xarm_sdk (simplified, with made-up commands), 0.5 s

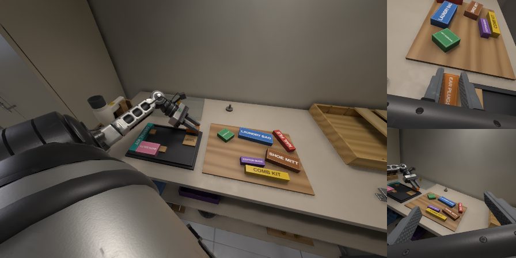R 283 -287 330, 60 80 -7, 74 -52 43, 110. L 435 336 66, 39 -72 -57, -88 -48 0, 28. Base. Head 42 44. Camera 101 55 473, 54 48 -69, 67 -74 0
right.set_servo_cartesian([283.0, -286.9, 329.9, 99.3, -64.4, 134.5])
right.set_gripper_position(850)
left.set_servo_cartesian([434.6, 336.2, 66.4, 179.7, -55.5, -61.1])
left.set_gripper_position(213)
base.move(0.0, 0.0, 0.0)
head.move(42.0, 44.0)

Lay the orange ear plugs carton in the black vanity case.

right.set_servo_cartesian([283.0, -286.9, 330.0, 99.3, -64.4, 134.5])
left.set_servo_cartesian([432.4, 337.0, 54.6, 178.9, -55.7, -59.9])
left.set_gripper_position(199)
base.move(-0.1, -0.1, 0.0)
head.move(41.8, 44.0)
